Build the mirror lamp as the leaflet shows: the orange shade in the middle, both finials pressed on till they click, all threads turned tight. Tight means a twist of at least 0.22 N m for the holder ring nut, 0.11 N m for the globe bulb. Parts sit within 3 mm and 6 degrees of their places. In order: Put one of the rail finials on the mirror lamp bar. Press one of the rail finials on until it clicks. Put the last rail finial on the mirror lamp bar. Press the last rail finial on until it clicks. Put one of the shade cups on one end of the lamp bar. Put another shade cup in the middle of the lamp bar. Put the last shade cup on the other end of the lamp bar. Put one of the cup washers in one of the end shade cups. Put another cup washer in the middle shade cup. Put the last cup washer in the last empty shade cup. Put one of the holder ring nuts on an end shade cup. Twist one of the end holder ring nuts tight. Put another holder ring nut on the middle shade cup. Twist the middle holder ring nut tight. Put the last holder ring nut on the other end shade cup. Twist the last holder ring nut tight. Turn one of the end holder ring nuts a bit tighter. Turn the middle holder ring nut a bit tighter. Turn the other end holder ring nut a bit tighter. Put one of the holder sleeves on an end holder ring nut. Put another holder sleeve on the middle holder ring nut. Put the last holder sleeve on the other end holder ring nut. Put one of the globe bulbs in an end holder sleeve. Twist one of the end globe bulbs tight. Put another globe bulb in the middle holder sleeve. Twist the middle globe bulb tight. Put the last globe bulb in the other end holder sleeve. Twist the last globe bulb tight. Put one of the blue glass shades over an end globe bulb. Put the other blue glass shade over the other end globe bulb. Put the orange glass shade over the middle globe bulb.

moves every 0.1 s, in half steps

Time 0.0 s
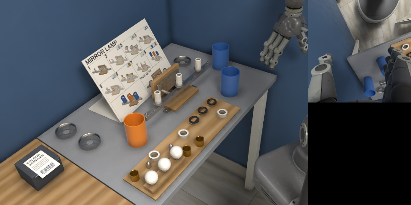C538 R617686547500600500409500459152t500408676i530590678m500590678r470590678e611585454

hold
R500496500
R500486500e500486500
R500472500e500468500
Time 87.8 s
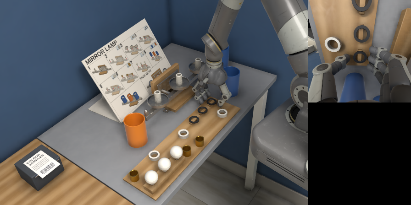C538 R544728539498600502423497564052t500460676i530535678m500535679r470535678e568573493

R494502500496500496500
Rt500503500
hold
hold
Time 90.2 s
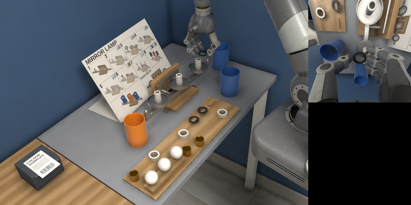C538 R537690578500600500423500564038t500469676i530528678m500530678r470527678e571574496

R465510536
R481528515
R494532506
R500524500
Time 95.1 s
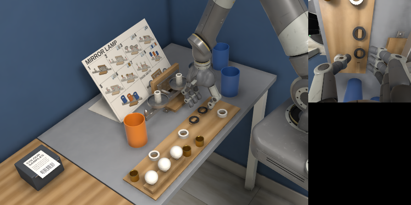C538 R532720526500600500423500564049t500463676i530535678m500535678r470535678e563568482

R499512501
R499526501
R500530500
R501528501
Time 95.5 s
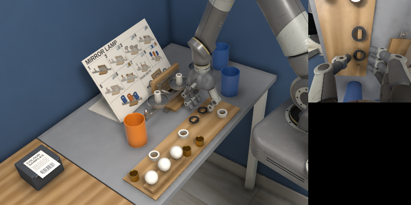C538 R532725526500600500423500564049t500463676i530535678m500535678r470535678e561570485

R501520501
R500514500499500501500
hold
hold
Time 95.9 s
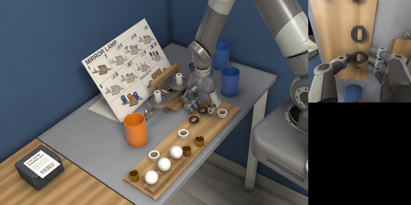C538 R532728526500600500423500564049t500463676i530535678m500535678r470535678e561572487

hold
Rt500506500i500495500m500495500r500495500
hold
Rm500495500r500495500
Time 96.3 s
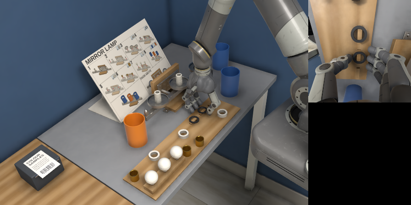C538 R532728526499600500423500564041t500467676i530531678m500531678r470531678e561572487

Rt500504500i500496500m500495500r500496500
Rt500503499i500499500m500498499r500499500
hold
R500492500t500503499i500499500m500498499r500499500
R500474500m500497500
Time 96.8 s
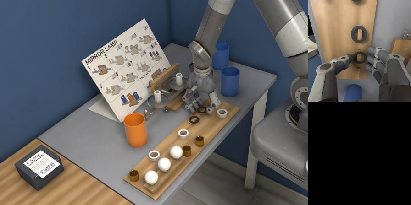C538 R532727526499600500423500564039t500469676i530529678m500531678r470529678e561572487

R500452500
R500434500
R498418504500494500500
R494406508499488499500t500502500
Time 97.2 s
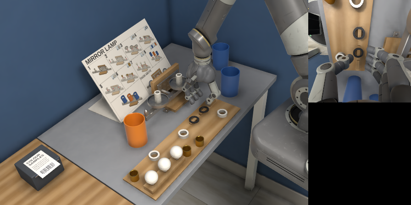C538 R532716526499600500423499563035t500470675i530528678m500529678r470528678e567564479

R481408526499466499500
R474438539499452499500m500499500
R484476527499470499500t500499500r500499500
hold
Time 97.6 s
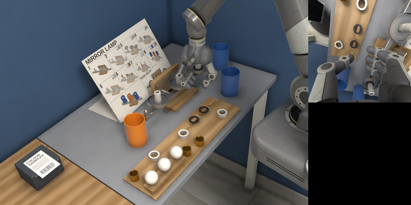C538 R528699532500600500409500542033t500472675i530528678m500528678r470528678e572561476

hold
R507516493500508500500t500497500i500502500m500502500r500502500
R513536490500520500500t500492500i500507500m500508500r500508500
R520558483500532500500
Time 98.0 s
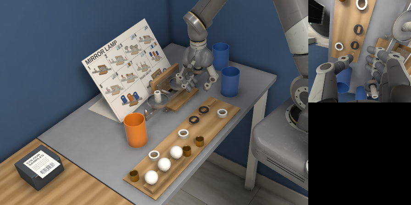C538 R529703531500600499412500548038t500468675i530530678m500530678r470530678e571562477

R526574478500538500500m500505500
R519568485501526501500
R509552495503510500500
R503532497
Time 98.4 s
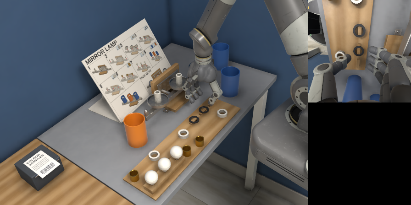C538 R533718527500600500423500564048t500463676i530534678m500535678r470535678e565567482

R500518500
R500508500
hold
hold
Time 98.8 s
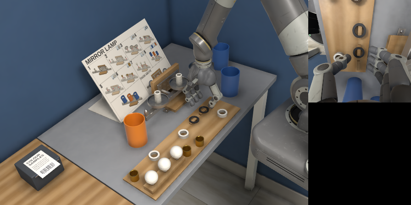C538 R533720527500600500423500564049t500463676i530535678m500535678r470535678e564568483

R500512497
R500524494
R500530494
R502528496
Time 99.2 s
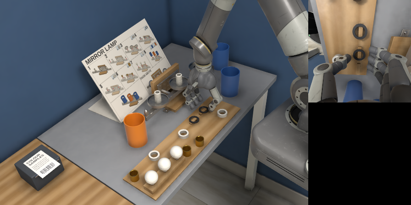C538 R533725526500600500423500564049t500463676i530535678m500535678r470535678e562570485

R501522499
R500514500
hold
hold
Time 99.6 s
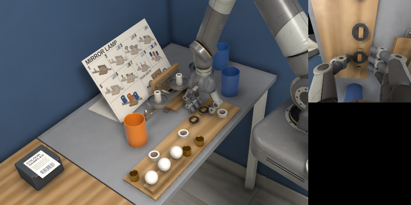C538 R533728526500600500423500564049t500463676i530535678m500535678r470535678e561572487

hold
Rt500504500i500496500m500495500r500495500
hold
Rt500504500i500496500m500495500
Rt500504500i500496500m500496500r500496500
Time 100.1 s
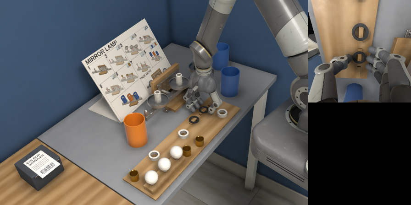C538 R533728526500600500423500564041t500466675i530531678m500530678r470531678e561572487

Rt500504500i500496500
Rt500501500i500501500m500499500r500501500
Ri500501500r500501500
R500502500t500502500i500500501m500497499r500499500
Ri500499500
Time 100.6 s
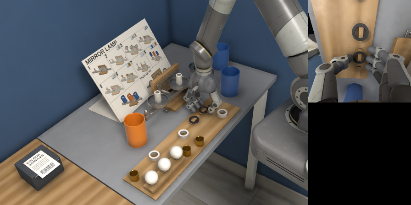C538 R533728526500600500423500564039t500468676i530530678m500529678r470529678e561572487

hold
R500490500
R500474500
R501454499
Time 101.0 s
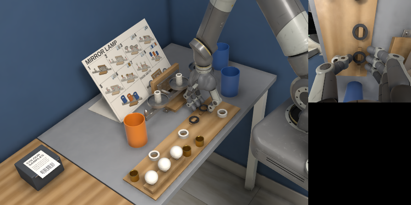C538 R533725526500600500423500564038t500468676i530528678m500529678r470528678e562571486

R501434499
R497418503499496501500
R493404510500488500500
R481408526500466500500
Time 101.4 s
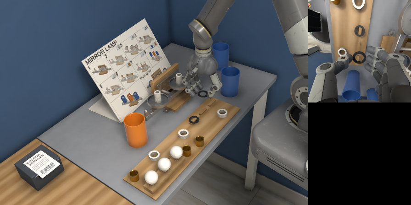C538 R532705528499600501418499557038t500468676i530528678m500529678r470528678e570562476

R461426549499436499500
R449444568499416499500
R445458575499406499500
R445466570500404500500
